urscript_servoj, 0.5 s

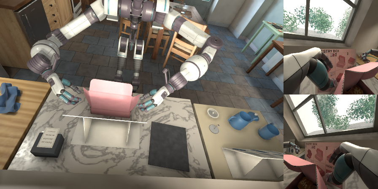R joints 64 50 -27 88 97 -59 13, 796 -286 235, -11 72 -68, 98 20 6, 40, tips 21 28 153, 30 88 154, 6 89 154. L joints 107 52 -93 97 104 -23 34, 800 84 242, -10 -73 -68, -98 20 -7, 41, tips 22 -27 153, 30 -88 155, 6 -88 154. Torso joints 465. Base. Camera 1331 -30 917, -65 13 -75, 0 99 17
servoj([1.1100, 0.8805, -0.4702, 1.5344, 1.6954, -1.0352, 0.2321]) # right
rq_move(169) # right
set_thumb([0.021, 0.028, 0.153]) # right
set_index([0.030, 0.088, 0.154]) # right
set_middle([0.006, 0.089, 0.154]) # right
servoj([1.8617, 0.9108, -1.6312, 1.6919, 1.8237, -0.3943, 0.5944]) # left
rq_move(168) # left
set_thumb([0.022, -0.027, 0.153]) # left
set_index([0.030, -0.088, 0.155]) # left
set_middle([0.006, -0.088, 0.154]) # left
set_torso([0.465])
set_base([0.000, 0.000, 0.0000])

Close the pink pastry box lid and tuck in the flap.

servoj([1.0537, 0.9100, -0.4717, 1.6479, 1.6450, -0.9721, 0.3342]) # right
set_index([0.030, 0.089, 0.154]) # right
set_middle([0.006, 0.088, 0.154]) # right
servoj([1.8889, 0.8974, -1.6886, 1.7511, 1.6940, -0.3456, 0.7452]) # left
rq_move(167) # left
set_index([0.030, -0.089, 0.154]) # left
set_base([0.000, 0.000, 0.0001])
